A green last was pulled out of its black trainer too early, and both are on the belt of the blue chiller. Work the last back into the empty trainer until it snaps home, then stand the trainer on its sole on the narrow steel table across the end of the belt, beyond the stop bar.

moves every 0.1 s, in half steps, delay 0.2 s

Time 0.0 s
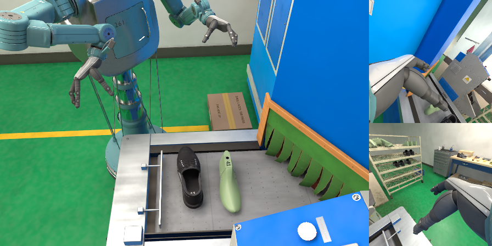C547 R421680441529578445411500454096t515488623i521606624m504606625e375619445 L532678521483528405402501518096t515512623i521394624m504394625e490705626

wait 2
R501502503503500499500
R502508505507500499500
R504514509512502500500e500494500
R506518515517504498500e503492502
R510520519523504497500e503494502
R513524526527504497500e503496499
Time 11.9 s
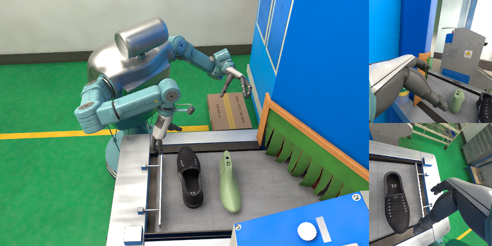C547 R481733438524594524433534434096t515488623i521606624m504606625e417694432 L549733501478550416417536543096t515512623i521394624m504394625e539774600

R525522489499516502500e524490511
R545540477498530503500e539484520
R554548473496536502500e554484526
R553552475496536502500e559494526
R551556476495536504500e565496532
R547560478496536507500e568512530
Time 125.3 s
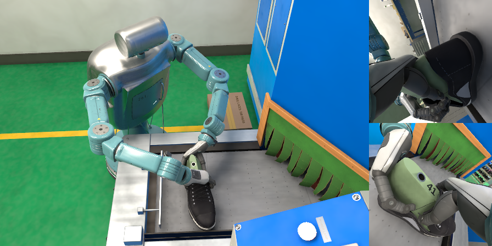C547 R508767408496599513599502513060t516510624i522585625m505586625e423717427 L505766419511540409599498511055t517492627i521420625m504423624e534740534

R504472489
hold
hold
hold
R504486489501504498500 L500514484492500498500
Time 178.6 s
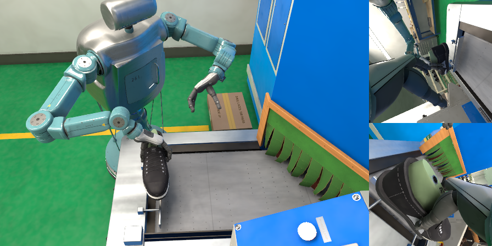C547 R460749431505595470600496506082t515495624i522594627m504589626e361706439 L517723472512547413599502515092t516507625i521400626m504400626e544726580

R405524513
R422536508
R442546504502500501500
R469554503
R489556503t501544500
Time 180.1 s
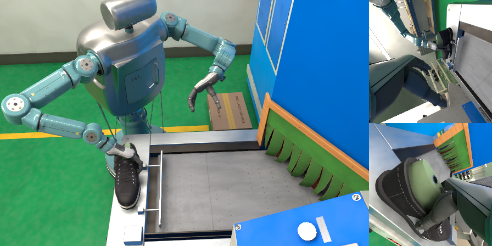C547 R436774434505595471600495504082t514494624i521594628m504589626e344700450 L517723472512547413599502515092t516507625i521400626m504400626e544726580

R500498500t500504501i500498501m500498500
Rt500499500i500501500m500501500
Rt500499500i500502500m500501500
Rt500501501m500502500
Rt500501501m500502500
Rt500498499i500503499m500511499
Rt501501500i500507498m500515499
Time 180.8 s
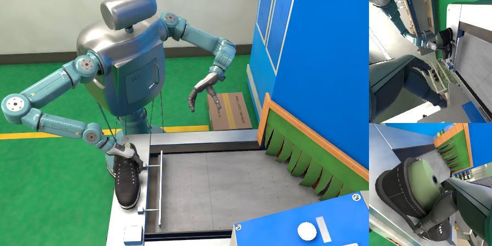C547 R436774434505595470600496504092t514487623i521597627m505592626e344700450 L517723472512547413599502515092t516507625i521400626m504400626e544726580

Rt501502501i500509497
Ri500510497
Ri500505498
Rt501502501i500503499
hold
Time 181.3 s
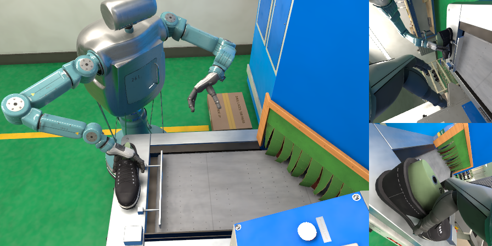C547 R436774434505595470600496504096t515486622i521604625m505606625e344700450 L517723472512547413599502515092t516507625i521400626m504400626e544726580

Rt501503501
R502496501t501504501
R502478501
R503456499t501505502
R503444499t500505502
R501442498
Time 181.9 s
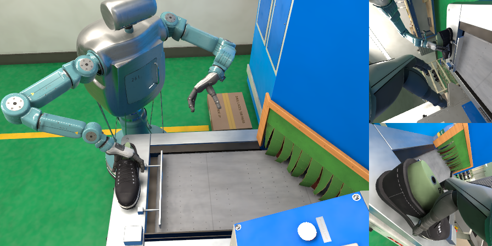C547 R436771434505595470600496504096t516487622i521606624m505606625e342698451 L517723472512547413599502515092t516507625i521400626m504400626e545726580

R503444499t499499500
R508444498t499497499
R519438495
R529432489
R535430487
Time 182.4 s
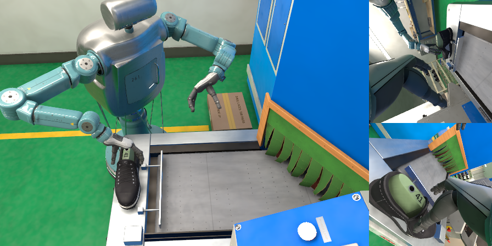C547 R437755433505595470600496504096t515489623i521606624m505606625e341696452 L517723472512547413599502515092t516507625i521400626m504400626e545726580

R537430487
R538432485
R536436486
R523460492
R508486498
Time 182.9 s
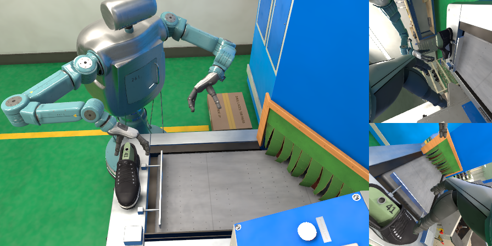C547 R447737430505595470600496504096t515488623i521606624m505606625e350700444 L517723472512547413599502515092t516507625i521400626m504400626e545726580

hold
hold
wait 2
R501502498
R501504498
hold
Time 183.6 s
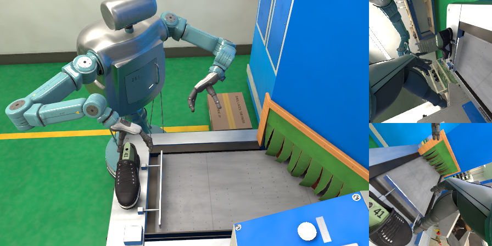C547 R449734429505595470600496504096t515488623i521606624m505606625e352700443 L517723472512547413599502515092t516507625i521400626m504400626e545726580

hold
hold
hold
hold
hold
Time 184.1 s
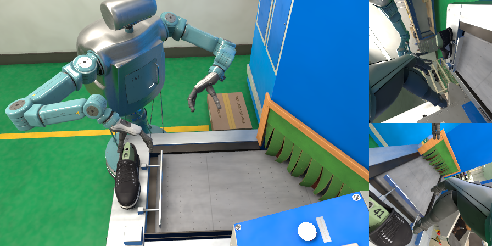C547 R449734429505595470600496504096t515488623i521606624m505606625e352700443 L517723472512547413599502515092t516507625i521400626m504400626e545726580

hold
hold
hold
hold
hold
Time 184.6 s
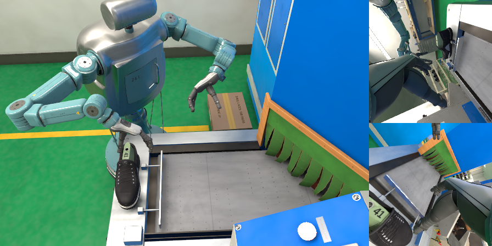C547 R449734429505595470600496504096t515488623i521606624m505606625e352700443 L517723472512547413599502515092t516507625i521400626m504400626e545726580

done
